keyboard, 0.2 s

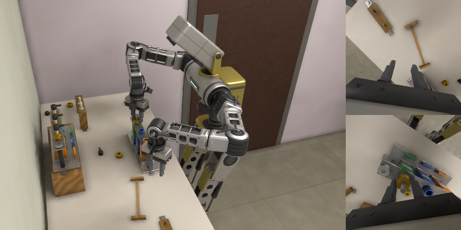R -143 989 1423, 0 100 0, 87 0 -50, 34. L -33 960 1025, 0 100 0, -87 0 50, 42. Base. Camera 1983, 2 56 83, 100 -3 0

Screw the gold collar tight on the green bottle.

R> e22 x11
